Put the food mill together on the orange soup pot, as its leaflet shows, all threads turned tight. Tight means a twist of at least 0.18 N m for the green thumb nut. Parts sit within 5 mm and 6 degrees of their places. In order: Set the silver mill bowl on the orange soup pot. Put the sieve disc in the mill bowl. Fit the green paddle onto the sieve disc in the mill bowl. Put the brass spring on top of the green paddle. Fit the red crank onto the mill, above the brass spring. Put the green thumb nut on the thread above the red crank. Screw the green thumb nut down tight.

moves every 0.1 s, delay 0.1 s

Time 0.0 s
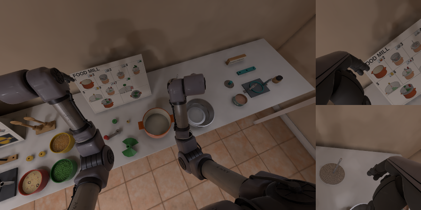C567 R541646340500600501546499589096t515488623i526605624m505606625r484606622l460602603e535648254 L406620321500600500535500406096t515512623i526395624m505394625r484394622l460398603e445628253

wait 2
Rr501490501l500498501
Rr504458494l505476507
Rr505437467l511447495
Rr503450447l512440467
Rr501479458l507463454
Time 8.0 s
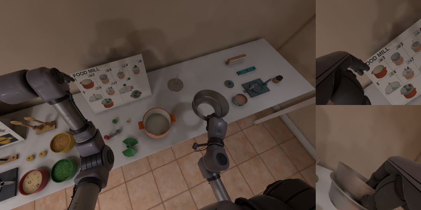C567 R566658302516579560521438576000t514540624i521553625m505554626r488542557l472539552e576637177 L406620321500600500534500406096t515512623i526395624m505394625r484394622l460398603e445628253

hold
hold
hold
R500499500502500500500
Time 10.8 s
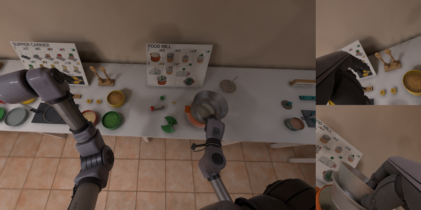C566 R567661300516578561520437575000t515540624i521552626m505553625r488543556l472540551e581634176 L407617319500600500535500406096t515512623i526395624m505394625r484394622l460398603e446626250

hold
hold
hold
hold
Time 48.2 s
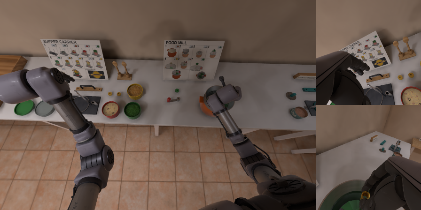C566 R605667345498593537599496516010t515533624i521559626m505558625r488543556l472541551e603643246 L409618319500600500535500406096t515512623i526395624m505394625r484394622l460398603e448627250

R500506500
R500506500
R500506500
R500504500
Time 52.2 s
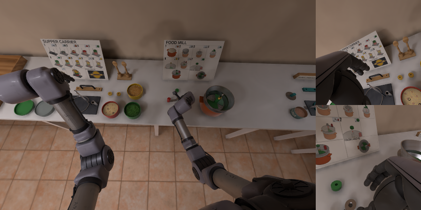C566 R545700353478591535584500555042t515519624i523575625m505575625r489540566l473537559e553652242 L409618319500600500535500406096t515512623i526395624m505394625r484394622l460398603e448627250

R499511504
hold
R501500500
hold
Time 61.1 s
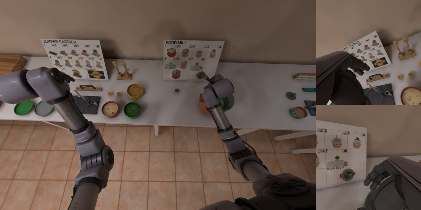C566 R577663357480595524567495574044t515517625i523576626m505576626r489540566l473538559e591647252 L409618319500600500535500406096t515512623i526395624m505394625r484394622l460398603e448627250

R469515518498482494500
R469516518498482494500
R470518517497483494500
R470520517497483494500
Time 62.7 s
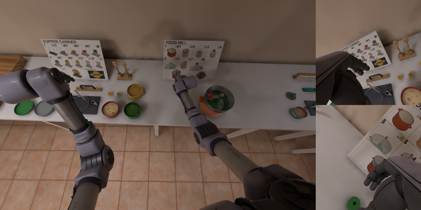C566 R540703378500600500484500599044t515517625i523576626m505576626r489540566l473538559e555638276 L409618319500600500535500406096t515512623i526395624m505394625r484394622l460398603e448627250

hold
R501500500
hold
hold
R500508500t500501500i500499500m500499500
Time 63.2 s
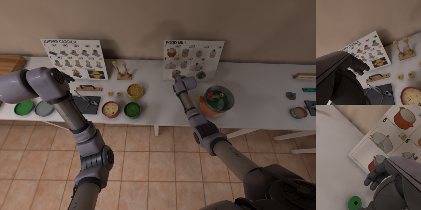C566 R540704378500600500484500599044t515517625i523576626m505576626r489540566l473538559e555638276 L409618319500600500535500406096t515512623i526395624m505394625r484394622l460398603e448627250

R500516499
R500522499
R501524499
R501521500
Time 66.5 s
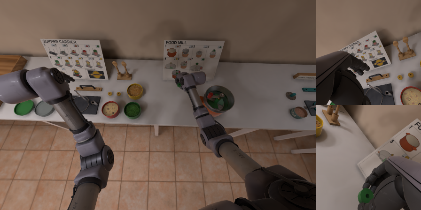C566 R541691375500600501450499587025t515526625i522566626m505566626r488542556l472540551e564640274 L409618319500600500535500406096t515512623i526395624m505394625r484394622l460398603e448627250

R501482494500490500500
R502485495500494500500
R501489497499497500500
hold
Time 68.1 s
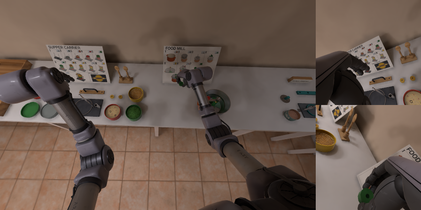C566 R536682370500600500437500578025t515526625i522566626m505566626r488543556l472540551e562640273 L403617318500600500534500406096t515512623i526395624m505394625r484394622l460398603e441626250

hold
hold
hold
B499497498
L500500500 B496487488
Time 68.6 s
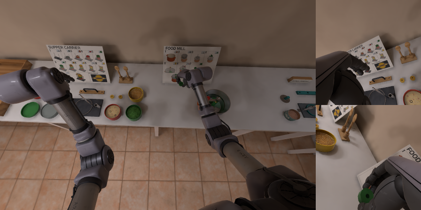C566 R536682370500600500437500578025t515526625i522566626m505566626r488543556l472540551e562640273 L403617318500600500534500406096t515512623i526395624m505394625r484394622l460398603e441626250

B491472473
R504500500500499500500 B486459459
B482451452
R501500500 B482451453
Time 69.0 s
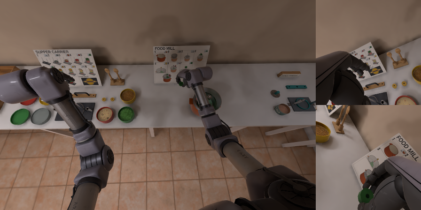C566 R547677373500600500436500577025t515526625i522566626m505566626r488543556l472540551e573635276 L413612321500600500535500406096t515512623i526395624m505394625r484394622l460398603e452621253

B485458460
B490471471
B495487486
hold
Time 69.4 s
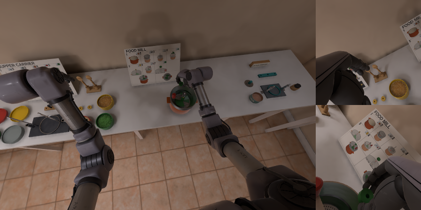C567 R544683375500600500437500577025t515526625i522566626m505566626r488543556l472540551e569641277 L410619323500600500534500406096t515512623i526395624m505394625r484394622l460398603e448627254

hold
hold
hold
hold
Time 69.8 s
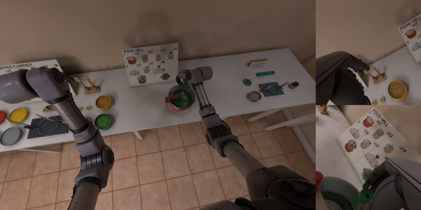C566 R539686368500600500436500577025t515526625i522566626m505566626r488543556l472540551e566643271 L406621315500600500535500406096t515512623i526395624m505394625r484394622l460398603e445630247

R501497495500497500500
R502494491500493500500
R503493491500489500500
R502494493500486500500
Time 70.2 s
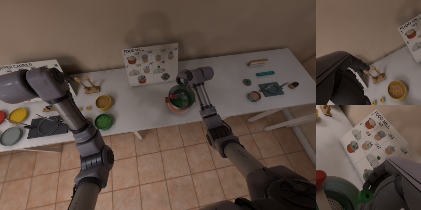C566 R540685366500600500432500574025t515526625i522566626m505566626r488543556l472540551e568644270 L406621315500600500535500406096t515512623i526395624m505394625r484394622l460398603e445630247

R501495493500483500500
R501495493500482500500
R502494493500482500500
R502495493499482501500
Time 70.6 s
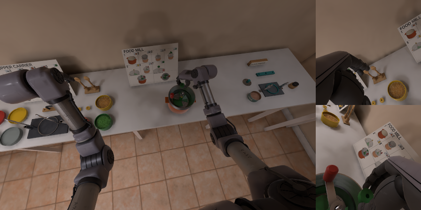C566 R540682363501600500417500556025t515526625i522566626m505566626r488543556l472540551e571642272 L406621315500600500535500406096t515512623i526395624m505394625r484394622l460398603e445630247

R502496492499482501500
R501495493500482500500
R502495493500482500500
R502495493500482500500
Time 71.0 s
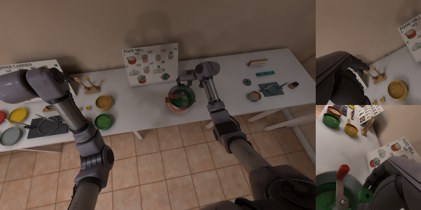C566 R541680360500600500405500533025t515526625i522566626m505566626r488543556l472540551e574640275 L406621315500600500535500406096t515512623i526395624m505394625r484394622l460398603e445630247

R502496493499482500500
R501495492499482500500
R502496492500482500500
R502496492500482500500
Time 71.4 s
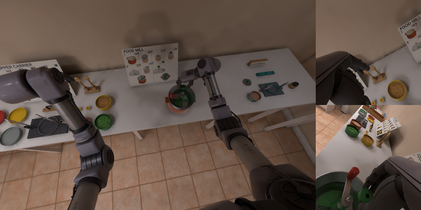C566 R542678356500600500400500507025t515526625i522566626m505566626r488543556l472540551e574637279 L406621315500600500535500406096t515512623i526395624m505394625r484394622l460398603e445630247

R502497492499482500500
R501498493500482500500
R501501494500484500500
R500504495500487500500
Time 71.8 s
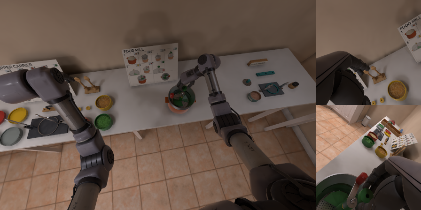C566 R543677353500600500402500480025t515526625i522566626m505566626r488543556l472540551e572634282 L406621315500600500535500406096t515512623i526395624m505394625r484394622l460398603e445630247

R500506498499491500500
R500508499499494500500
hold
hold
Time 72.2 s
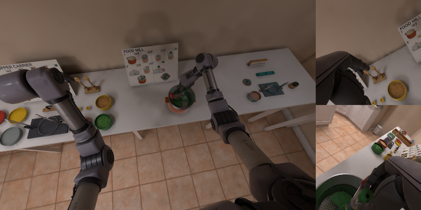C566 R543679352500600500406500466025t515526625i522566626m505566626r488543556l472540551e570632284 L406621315500600500535500406096t515512623i526395624m505394625r484394622l460398603e445630247

hold
R500501500
R500503500
R500505500
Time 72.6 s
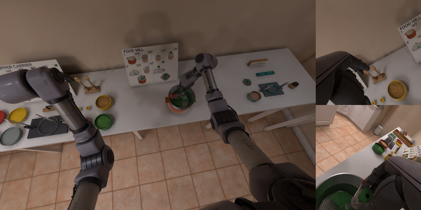C566 R543680352500600500406500465025t515526625i522566626m505566626r488543556l472540551e569632284 L406621315500600500535500406096t515512623i526395624m505394625r484394622l460398603e445630247

R500505500
R500506500
R500506500
R500506500
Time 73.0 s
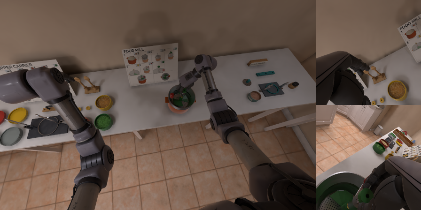C566 R543683352500600500406500465025t515526625i522566626m505566626r488543556l472540551e569632284 L406621315500600500535500406096t515512623i526395624m505394625r484394622l460398603e445630247

R500505500
R499506500
R499506500
R500506500
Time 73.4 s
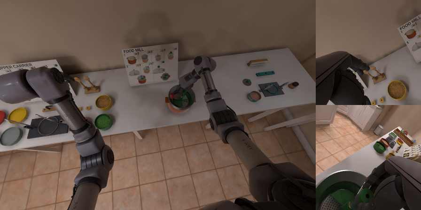C566 R543685352500600500406500465025t515526625i522566626m505566626r488543556l472540551e568632284 L406621315500600500535500406096t515512623i526395624m505394625r484394622l460398603e445630247

R500505500
R500505500
R500503500
Rt500512497
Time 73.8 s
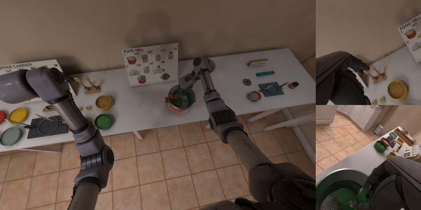C566 R543687352500600500406500465025t515526624i522566626m505566626r488543556l472540551e568632284 L406621315500600500535500406096t515512623i526395624m505394625r484394622l460398603e445630247

hold
hold
R500501500500511500500t500510497i500494498m500495498
R500501500500523500500t500509498m500496499
R500501499500536499500t501508499i500495499
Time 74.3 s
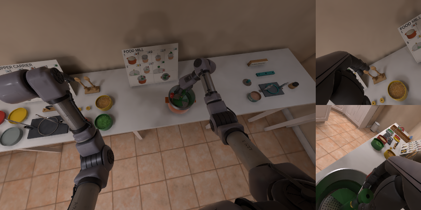C566 R543687352500600500403500475025t513525624i522565625m505566625r488543556l472540551e569633283 L406621315500600500535500406096t515512623i526395624m505394625r484394622l460398603e445630247

R500501500500546499500t503510498i500495499r500500501
R500501500500552500500t503512498
R500501500501552501500t502510498
R500501499501551500500t502509498
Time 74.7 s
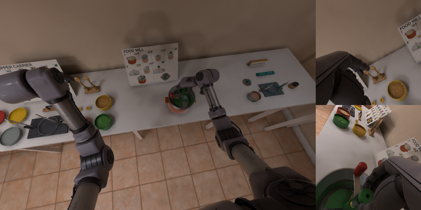C566 R543687352501600499408501539025t514526625i522566626m505566626r488543556l472540551e577644268 L406621315500600500535500406096t515512623i526395624m505394625r484394622l460398603e445630247

R500501499501553500500t501508499i500495499
R499501500500553500500t502507499m500496499l500499501
R499501500500552500500i500496499m500497499r500499501
R499501500500552499500t502506499r500499502l500499502
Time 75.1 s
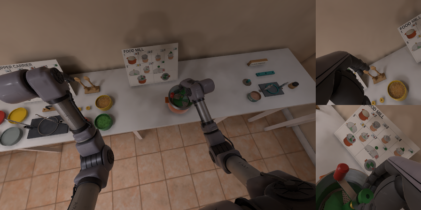C566 R542687352500600499459500591026t514525625i522566626m505566626r488543557l472540552e570652254 L406621315500600500535500406096t515512623i526395624m505394625r484394622l460398603e445630247

R500501500500551499500i500497499m500498499r500499502
R499501500500552499500t501505499r500499502l500499502
R499501500500551499500r500499502
R499501500500552499500t501506498i500496499m500497499
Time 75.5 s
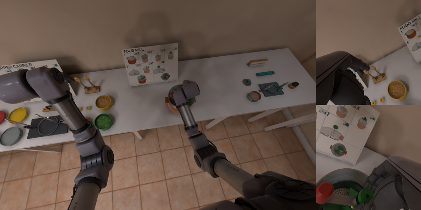C566 R543687352499600499531501595026t514525625i522566625m505566626r488541559l473539554e553653250 L406621315500600500535500406096t515512623i526395624m505394625r484394622l460398603e445630247

R500501500500552499500t502508498i500495499m500496499
R500501500500552499500t502510498r500501499l500501499
R499501500500552499500t502513497i500493498m500494498r500501498l500501498
R499501499499551499500t502515497i499492498m500493498r500501497
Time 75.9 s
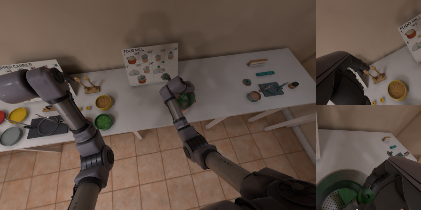C566 R543688353499600501588500548025t514525624i522566625m505566625r488541560l473539554e541647259 L406621315500600500535500406096t515512623i526395624m505394625r484394622l460398603e445630247

R499500499499552500500l500501498
R500500499499552500500r500501498
R500500499499551500500t502513497
R500500499499544500500t502511497i500493498m500494498r500501499
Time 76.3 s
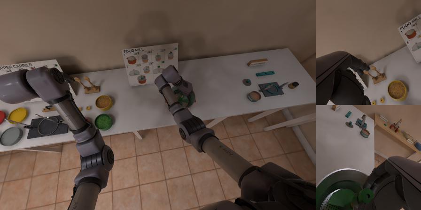C566 R543688352500600501597501476025t514526624i522566625m505566626r488542557l472540551e535634276 L406621315500600500535500406096t515512623i526395624m505394625r484394622l460398603e445630247

R500500499499534500500t502510498i500494499m500495499
R499500499499519500500t502509498
R499500499499507500500
hold
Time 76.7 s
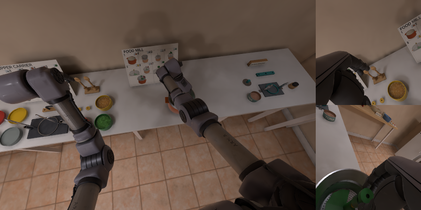C566 R543688352500600500580500440025t515526624i522566626m505566626r488543556l472540551e534619290 L406621315500600500535500406096t515512623i526395624m505394625r484394622l460398603e445630247

Rt501508499i500495499m500496499
Rt501506499i500496499m500498499
R500501500500497500500t500502500i500499500m500499500
R500501500500493500500t500500499i500501500m500501500
R500501500500485500500t500499500
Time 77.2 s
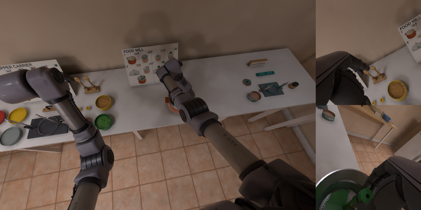C566 R543688352500600500581500441026t515525625i522566626m505566626r488543556l472540551e534618290 L406621315500600500535500406096t515512623i526395624m505394625r484394622l460398603e445630247

R500501499500476500500i500501500m500501500
R499500499500462500500t500499500i500501500m500501500
R499500500500451500500t500497500i500503500m500503500
R500500499500445500500t500496500i500504500m500504500
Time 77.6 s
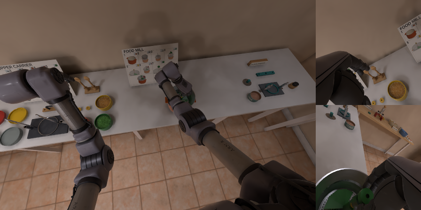C566 R543688352500600500596500472029t515524625i522568626m505568626r488543556l472540551e535630280 L406621315500600500535500406096t515512623i526395624m505394625r484394622l460398603e445630247

R501500500501445500500t500497500
R501500499501443500500t500500499i500502500r500498504l500499503
R500500499501443500500t500501500r500497506l500499504
R500500500501445500500m500500499r500497507l500499504
